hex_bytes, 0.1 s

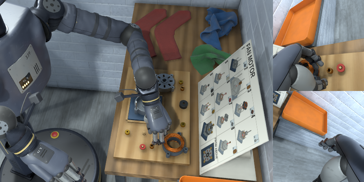R -192 771 357, 0 100 0, 92 0 -38, 96, tips 15 -12 123, 21 106 124, 4 106 125, -13 107 122, -28 104 102. L 58 980 593, 0 100 0, -42 0 91, 28, tips 15 -25 125, 24 -68 125, 7 -68 125, -10 -40 66, -22 -39 60. Camera 1049, 0 78 63, 100 0 0

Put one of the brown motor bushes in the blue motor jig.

7EF7F27FA80080080000080080080080080080080080080080080080080080080081B7EC8267F57FE833B5E800800800800800800800800800800800800800800800
